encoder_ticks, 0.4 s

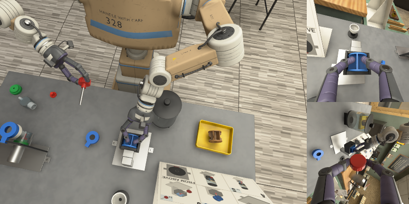R joints 125 61 -113 135 -23 -2 91, 392 -107 1120, 42 78 -47, -5 54 84, 32, tips 0 -25 145, 0 24 146. L joints 114 14 -119 101 -46 -24 -89, 547 85 989, 67 -22 -71, 0 -96 29, 14, tips 0 16 146, 0 -14 146. Torso joints 486. Base. Camera 680 161 1740, -37 -2 -93, -14 99 3
3470,2737,760,3587,1785,2030,3088,32,0,-25,145,0,24,146,3349,2212,693,3201,1526,1773,1031,14,0,16,146,0,-14,146,486,0,0,2048

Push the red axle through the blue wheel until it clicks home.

3389,2615,762,3601,1827,1860,3109,17,0,17,121,0,-32,102,3450,2296,728,3321,1478,1842,1013,13,0,16,146,0,-15,146,486,0,0,2048
